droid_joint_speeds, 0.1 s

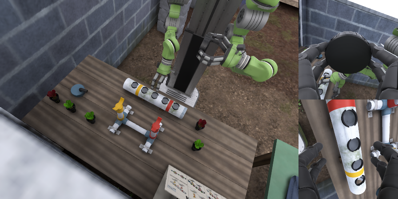R joints -20 -53 78 90 30 -107 63, 437 -90 943, 43 8 -90, 89 -19 41, 100, tips 19 -58 147, 18 58 147, -18 58 147, -18 -57 147. L joints 19 -25 91 67 150 -130 108, 405 56 1315, -1 -100 0, -97 0 26, 75, tips 19 46 146, 18 -45 147, -18 -45 147, -18 45 146. Torso joints 730. Base. Camera 1032 66 1825, -46 -16 -87, -46 88 8

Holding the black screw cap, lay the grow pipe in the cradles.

[-0.35, -0.14, -0.30, 0.33, -0.67, 0.35, -0.28, 0.21, 0.000, 0.000, 0.000, 0.000, 0.000, 0.000, 0.000, 0.000, 0.000, 0.000, 0.000, 0.000, 0.00, 0.00, 0.00, 0.00, 0.00, 0.00, 0.00, 0.52, 0.000, 0.000, 0.000, 0.000, 0.000, 0.000, 0.000, 0.000, 0.000, 0.000, 0.000, 0.000, 0.000, 0.000, 0.000, 0.00]
